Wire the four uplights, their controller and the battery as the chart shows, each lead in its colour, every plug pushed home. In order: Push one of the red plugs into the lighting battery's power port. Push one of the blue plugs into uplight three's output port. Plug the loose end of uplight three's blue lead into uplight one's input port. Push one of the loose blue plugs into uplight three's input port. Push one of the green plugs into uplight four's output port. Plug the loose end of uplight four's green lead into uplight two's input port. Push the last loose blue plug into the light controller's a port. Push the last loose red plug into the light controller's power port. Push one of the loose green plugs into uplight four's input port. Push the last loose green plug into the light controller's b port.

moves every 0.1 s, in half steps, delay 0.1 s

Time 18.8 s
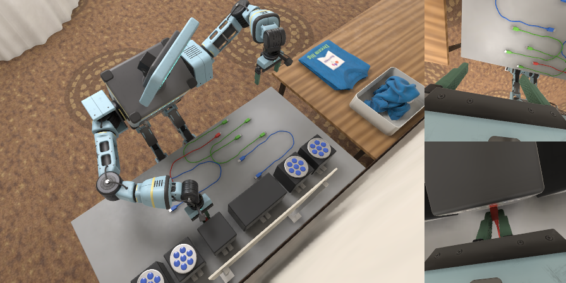C562 R481794311526591467420501440015e390740334 L553729459500600500421500439110e530697529

R499500502500500500521
hold
hold
R500500500
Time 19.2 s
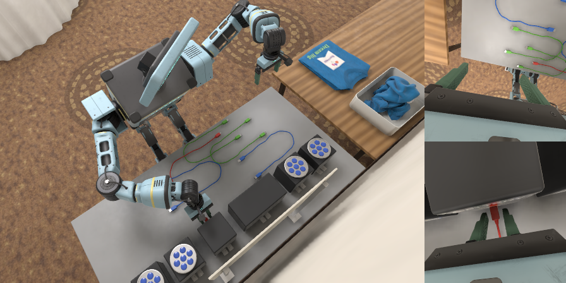C562 R481794311526591467420501440036e389740334 L553729459500600500421500439110e530697529

R500498500
R497480503
R491460508
R474444512502500501500
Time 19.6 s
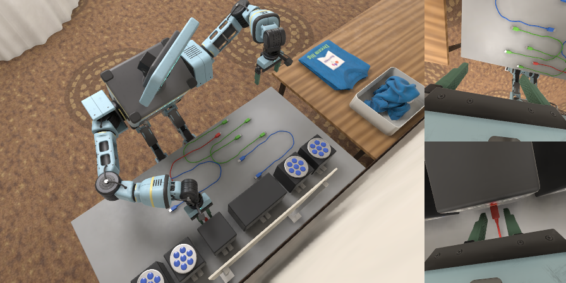C562 R480791311526591467420501440036e389739334 L553729459500600500421500439110e530697529

R455436511
R435442504502500501500
R420456497503500503500e424476492
R411468489e419480495
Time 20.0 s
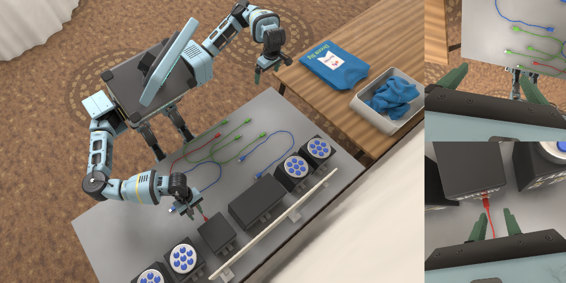C562 R469778313525591468420501440036e380733332 L553729459500600500421500439110e530697529

R410476482503500503500
R408482478
R408484475503500503500
R410486472
